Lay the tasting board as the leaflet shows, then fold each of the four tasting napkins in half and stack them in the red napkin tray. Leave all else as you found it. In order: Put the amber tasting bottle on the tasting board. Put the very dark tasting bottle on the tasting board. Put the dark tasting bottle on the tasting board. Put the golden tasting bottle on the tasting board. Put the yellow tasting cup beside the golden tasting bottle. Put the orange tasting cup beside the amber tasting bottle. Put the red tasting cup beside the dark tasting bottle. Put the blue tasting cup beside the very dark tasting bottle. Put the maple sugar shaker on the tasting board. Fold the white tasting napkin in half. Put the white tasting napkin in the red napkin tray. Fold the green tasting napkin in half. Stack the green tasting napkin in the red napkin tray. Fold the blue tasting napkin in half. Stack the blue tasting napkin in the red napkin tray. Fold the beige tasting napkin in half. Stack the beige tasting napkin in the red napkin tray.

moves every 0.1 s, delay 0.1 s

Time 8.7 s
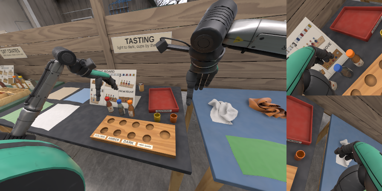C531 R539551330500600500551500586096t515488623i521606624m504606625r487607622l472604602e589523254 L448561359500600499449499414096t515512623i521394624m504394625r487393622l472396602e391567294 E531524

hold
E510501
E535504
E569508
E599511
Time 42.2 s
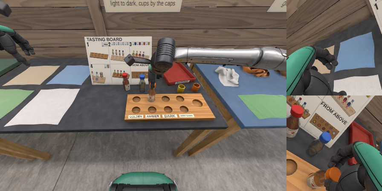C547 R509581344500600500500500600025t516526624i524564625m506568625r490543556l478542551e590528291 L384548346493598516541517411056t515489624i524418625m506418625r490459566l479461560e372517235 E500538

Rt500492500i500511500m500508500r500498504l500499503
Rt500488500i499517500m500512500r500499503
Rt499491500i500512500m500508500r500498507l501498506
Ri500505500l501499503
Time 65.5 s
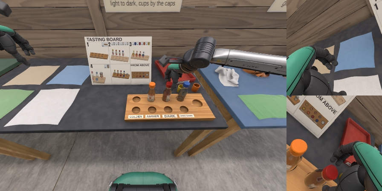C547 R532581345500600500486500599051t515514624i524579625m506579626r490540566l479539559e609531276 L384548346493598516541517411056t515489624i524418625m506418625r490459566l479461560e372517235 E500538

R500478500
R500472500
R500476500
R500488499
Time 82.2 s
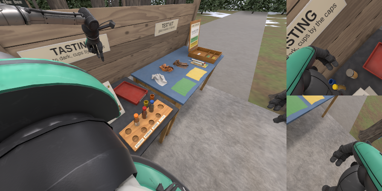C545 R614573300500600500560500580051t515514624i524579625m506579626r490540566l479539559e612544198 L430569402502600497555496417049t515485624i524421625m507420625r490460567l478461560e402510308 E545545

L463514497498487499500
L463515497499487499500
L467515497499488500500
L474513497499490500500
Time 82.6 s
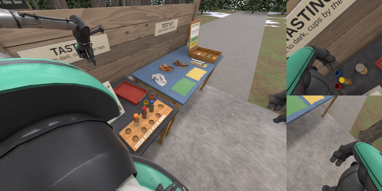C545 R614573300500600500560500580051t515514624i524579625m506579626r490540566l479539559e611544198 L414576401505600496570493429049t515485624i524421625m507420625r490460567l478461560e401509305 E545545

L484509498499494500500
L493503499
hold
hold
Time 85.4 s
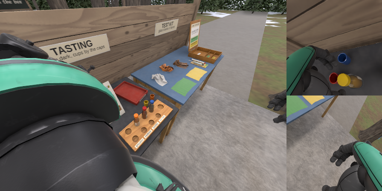C545 R614573300500600500560500580051t515514624i524579625m506579626r490540566l479539559e612544198 L382636399509600497595490469050t515485624i524421625m507420625r490460567l478461560e407534324 E545545

hold
L500505500
L499512499500500499500
L499516499
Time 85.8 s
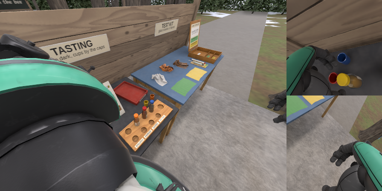C545 R614573300500600500560500580051t515514624i524579625m506579626r490540566l479539559e611544198 L382638399509600497595490469050t515485624i524421625m507420625r490460567l478461560e407535325 E545545

L499516500
L500516500
L500514499
hold
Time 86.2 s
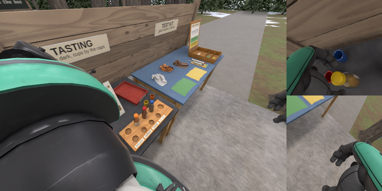C545 R614573300500600500560500580051t515514624i524579625m506579626r490540566l479539559e612544198 L382645399510599497595489469050t515485624i524421625m507420625r490460567l478461560e409539327 E545545

L500502500
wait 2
Lt500497500i500503500m500502500
Lt500495500i500505500m500504500
Lt500495500i500505500m500504500
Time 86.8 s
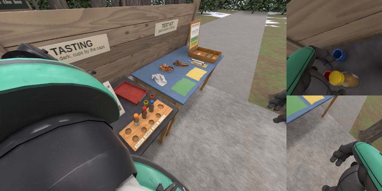C545 R614573300500600500560500580051t515514624i524579625m506579626r490540566l479539559e612544198 L381646399510599497595489469049t515485624i524422625m507421625r490460567l478461560e410541327 E545545

Lt500496500i500505500m500504500
Lt500496500i500505500m500504500
Li500505500m500504500
Lt500496500i500505500m500504500
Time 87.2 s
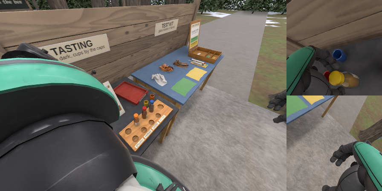C545 R614573300500600500560500580051t515514624i524579625m506579626r490540566l479539559e612544198 L381646399510599497595490469037t515479624i524428625m507426625r490460567l478461560e410541327 E545545

Lt500496500i500505500m500504500
Lt500496500i500505500m500504500
Lt500496500i500505500m500504500
Lt500496500i500503500m500504500
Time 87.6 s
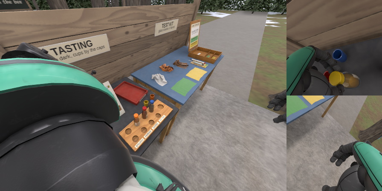C545 R614573300500600500560500580051t515514624i524579625m506579626r490540566l479539559e612544198 L381646399510599497595490469027t515475624i524434625m507431625r490460567l478461560e410541327 E545545

Lt500494499i499503499m499502500r500500499l500500499
Lt501482495i498508497m499507497r500500497l501500497
Lt503472490i498513495m499512495
Lt503470489i498515495m500513494r500500497l501499497
Lt503470489i498516495m500515495r500500497l501500497
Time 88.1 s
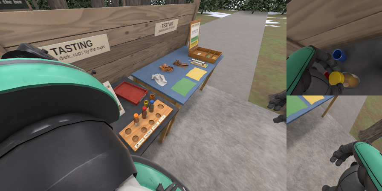C545 R614573300500600500560500580051t515514624i524579625m506579626r490540566l479539559e612544198 L381646399510599497595490469022t515472624i524436625m506433625r490460564l479461557e410541327 E545545

Lm500515494r500500497l501500498
Lr500500497l500500498
Lr500500497l500500498
L501499500
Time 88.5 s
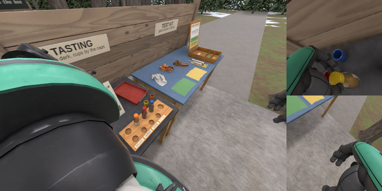C545 R614573300500600500560500580051t515514624i524579625m506579626r490540566l479539559e612544198 L381646399510599497595490469022t515472624i524437625m507433625r490460560l479460554e410541327 E545545

L501494500t503470488r500499497l500499498
L500487500
L499478500
L500471499r500499499l500499499
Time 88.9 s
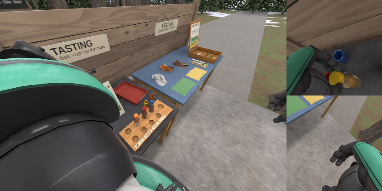C545 R614573300500600500560500580051t515514624i524579625m506579626r490540566l479539559e612544198 L382643399510599497595490469022t515472624i524437625m507433625r490459557l479459552e409539326 E545545

L500467499
L500465499499501499500
L501462500499505499500r499499499
L502460501500508500500
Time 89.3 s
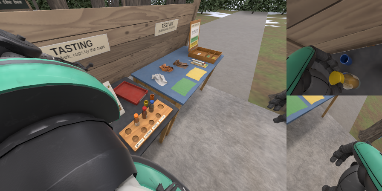C545 R614573300500600500560500580051t515514624i524579625m506579626r490540566l479539559e612544198 L382629399510599496594489468022t515472624i524437625m507433625r490458557l478459551e406531322 E545545

L504458501500511500500
L505457500500514500500
L506457500500516500500
L506461501500515500500
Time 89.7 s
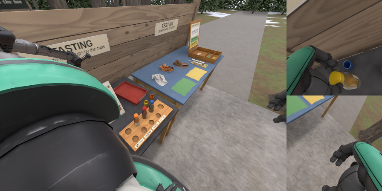C545 R614573300500600500560500580051t515514624i524579625m506579626r490540566l479539559e612544198 L383611399509599495587490452022t515472624i524437625m507433625r490458556l478459551e403520315 E545545

L504475501500509500500
hold
L500499500
L499500500500500499500
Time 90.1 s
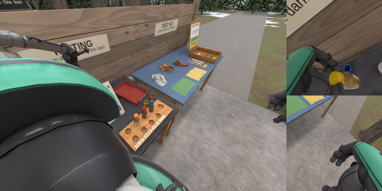C545 R614573300500600500560500580051t515514624i524579625m506579626r490540566l479539559e612544198 L385603400508599494581490442022t515472624i524437625m507433625r490458556l478459551e401515311 E545545

hold
hold
hold
hold
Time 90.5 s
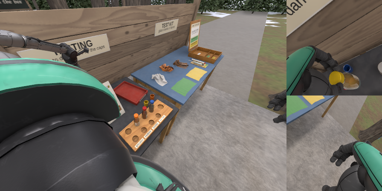C545 R614573300500600500560500580051t515514624i524579625m506579626r490540566l479539559e612544198 L385603399509599494581489442022t515472624i524437625m507433625r490458556l478459551e401515310 E545545

L501498500
hold
hold
hold
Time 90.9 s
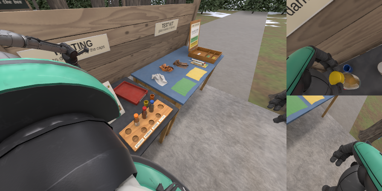C545 R614573300500600500560500580051t515514624i524579625m506579626r490540566l479539559e612544198 L385603400509599494581489442022t515472624i524437625m507433625r490458556l478459551e401515310 E545545

L503485499500506501500
L507472500500512501500
L511465502500515501500
L516465502500515500500t504471489i497516494r500499500
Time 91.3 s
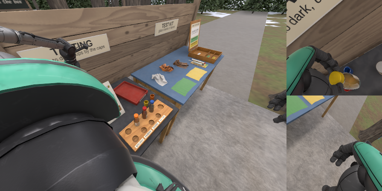C545 R614573300500600500560500580051t515514624i524579625m506579626r490540566l479539559e612544198 L387596400507599493574490434022t515472624i524437625m507433625r490458556l478459551e400513307 E545545

L520465503500515500500
L522467504500516500500
L525470504500516500500
L527472504500515500500
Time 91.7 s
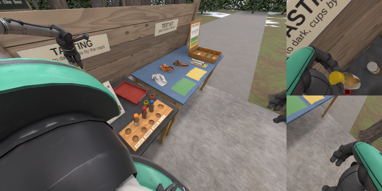C545 R614573300500600500560500580051t515514624i524579625m506579626r490540566l479539559e612544198 L395582401505600491557490418022t516472624i524437625m507433625r490457556l478459551e399510303 E545545

L529477504500515499500
L530482503500516499500
L530489502500516500500
L531495502500515500500
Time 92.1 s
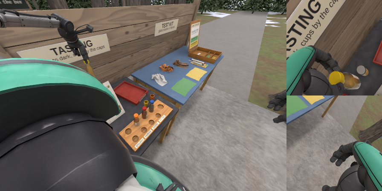C545 R614573300500600500560500580051t515514624i524579625m506579626r490540566l479539559e612544198 L408573403503600491537490407022t516472624i524437625m507433625r490457556l478459551e399509301 E545545

L535498502500515500500
L540499501500516500500
L543499500500516500500
L544499498500515500500
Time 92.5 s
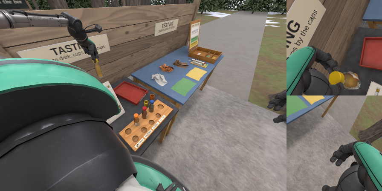C545 R614573300500600500560500580051t515514624i524579625m506579626r490540566l479539559e612544198 L423573403501599490514490402022t516472624i524437625m507433625r490457556l478459551e399511303 E545545

L542498496500515500500
L538498493500515499500
L531499490500515499500
L524500487500515500500
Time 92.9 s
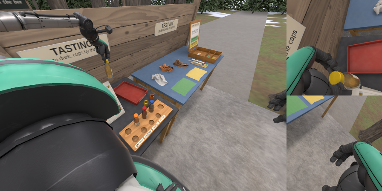C545 R614573300500600500560500580051t515514624i524579625m506579626r490540566l479539559e611544198 L440572401499599490492490401022t516472624i524437625m507433625r490457556l478459551e399513306 E545545

L518503484500515500500
L514507483500515499500
L511512483500516499500
L509517483500516500500
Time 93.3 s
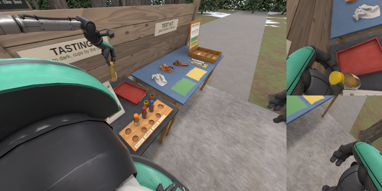C545 R614573300500600500560500580051t515514624i524579625m506579626r490540566l479539559e612544198 L448575395497599490470490405022t516472624i524437625m507433625r490457556l478459551e398514305 E545545

L508521483500515500500
L506524482500515500500
L505527481499515500500
L505529481499515500500
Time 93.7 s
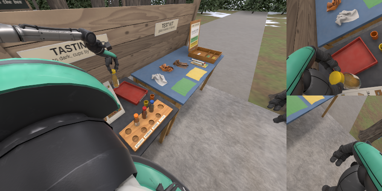C545 R614573300500600500560500580051t515514624i524579625m506579626r490540566l479539559e611544198 L450585387494599492449490415022t516472624i524437625m507433625r490457556l478459551e396515302 E545545

L504530481500516500500
L504530481500516500500
L504531480500515500500
L505530478500515499500
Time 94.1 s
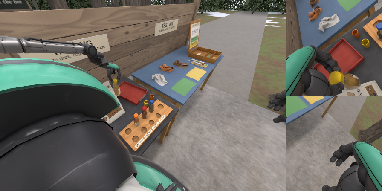C545 R614573300500600500560500580051t515514624i524579625m506579626r490540566l479539559e612544198 L452598379492599493431489429022t516472624i524437625m507433625r490457556l478459551e395518301 E545545

L504529477500515500500t502471489
L505527477500515500500
L507524476500515500500
L508521474500515500500
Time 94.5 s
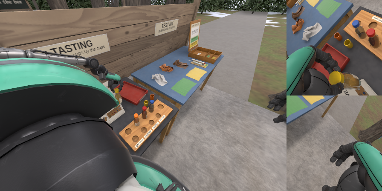C545 R614573300500600500560500580051t515514624i524579625m506579626r490540566l479539559e612544198 L454611370491599495417490446022t515472624i524437625m507433625r490457556l478459551e394521300 E545545

L509519470500515500500
L509518467500516500500
L509517463500517500500
L509517461500517500500
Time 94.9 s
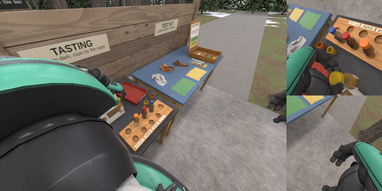C545 R614573300500600500560500580051t515514624i524579625m506579626r490540566l479539559e612544198 L458619357490599497406489467022t515472624i524437625m507433625r490457556l478459551e393523299 E545545

L510516461500515500500
L512516462499514500500
L514516466499513500500
L515516470500511500500
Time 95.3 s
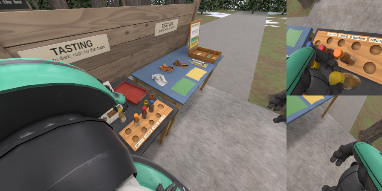C545 R614573300500600500560500580051t515514624i524579625m506579626r490540566l479539559e612544198 L462627340490599499401489489022t515472624i524437625m507433625r490457556l478459551e393523299 E545545

L516516475500507500500
L517516481500505500500
L515514487
L512510492500501500500e505510512
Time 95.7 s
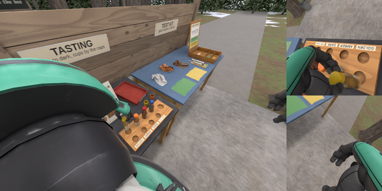C545 R614573300500600500560500580051t515514624i524579625m506579626r490540566l479539559e612544198 L469634331489599501401489499022t515472624i524437625m507433625r490457556l478459551e396524306 E545545

L506504496e501506504
L502500499
L500499499
hold
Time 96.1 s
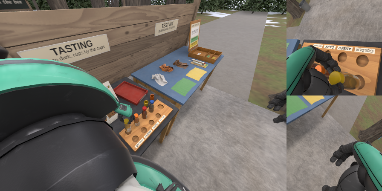C545 R614573300500600500560500580051t515514624i524579625m506579626r490540566l479539559e612544198 L471636329489599500401489499022t515472624i524437625m507433625r490457556l478459551e397527309 E545545

hold
L499501497
L499503495
L500505496
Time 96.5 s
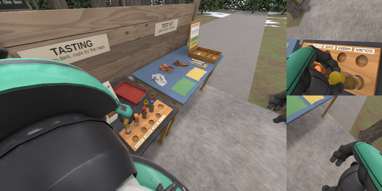C545 R614573300500600500560500580051t515514624i524579625m506579626r490540566l479539559e611544198 L471637328489599501401489499022t515472624i524437625m507433625r490457556l478459551e397527309 E545545

L500505498
L500506500
L500506500
L500506500
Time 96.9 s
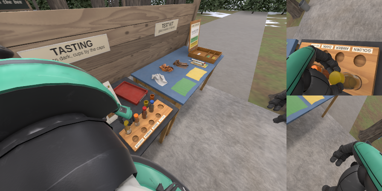C545 R614573300500600500560500580051t515514624i524579625m506579626r490540566l479539559e612544198 L471640328489599500401489500022t515472624i524437625m507433625r490457556l478459551e398528311 E545545

L500505500
L500505500
L500504500
hold
